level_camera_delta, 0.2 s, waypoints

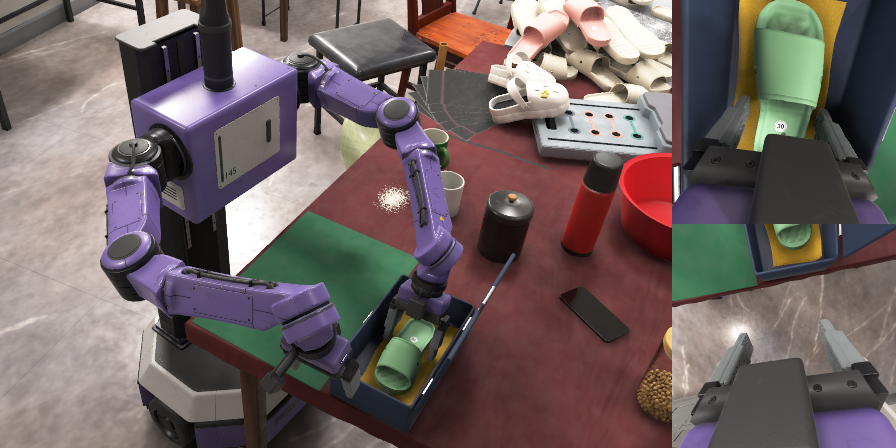R 22 902 690, 15 96 25, 86 0 -51, 92. L 199 1082 909, -17 94 -30, -86 1 51, 88. Base. Camera 1114, 3 65 76, 100 -4 0

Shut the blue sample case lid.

R500500500 L500477500500500500500 B500500500
